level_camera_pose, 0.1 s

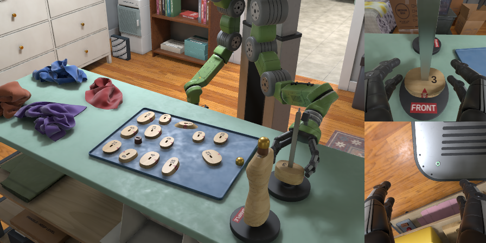R 44 1191 1833, 0 100 0, 50 0 -87, 126, tips 18 -74 147, 18 74 147, -18 74 147, -18 -74 147. L 310 752 984, -50 50 -70, -82 0 58, 96, tips 18 56 147, 18 -56 147, -18 -55 147, -18 55 147. Base. Camera 1627, -1 52 85, 100 1 0
R511798708500600500550500413126t500500500i500500500m500500500r500500500 L577688496450550430418500558096t500500500i500500500m500500500r500500500 B500500500

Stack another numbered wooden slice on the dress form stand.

L578688497450550430418500558096i500501500
